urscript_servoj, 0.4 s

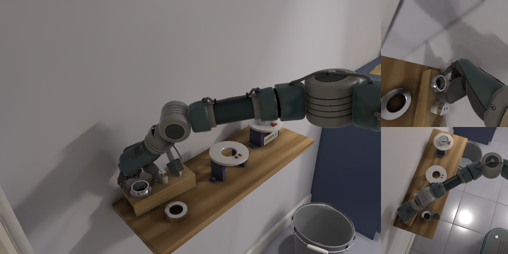R joints 84 6 -96 54 80 -41 -15, 716 114 73, 27 -14 -95, 47 88 0, 36, tips 15 12 124, 16 82 125, 6 44 75, -10 40 66, -21 39 60. Torso joints 713. Camera 153 361 573, 69 -52 -50, -63 -77 -7
servoj([1.4631, 0.0992, -1.6734, 0.9374, 1.3992, -0.7180, -0.2608])
rq_move(160)
set_thumb([0.015, 0.012, 0.124])
set_index([0.016, 0.082, 0.125])
set_middle([0.006, 0.044, 0.075])
set_ring([-0.010, 0.040, 0.066])
set_little([-0.021, 0.039, 0.060])
set_torso([0.713])

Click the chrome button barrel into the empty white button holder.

servoj([1.4632, 0.0957, -1.6879, 0.9310, 1.4078, -0.7053, -0.2613])
rq_move(188)
set_thumb([0.015, 0.019, 0.124])
set_index([0.016, 0.073, 0.125])
set_ring([-0.010, 0.040, 0.067])
set_little([-0.021, 0.040, 0.059])
set_torso([0.712])
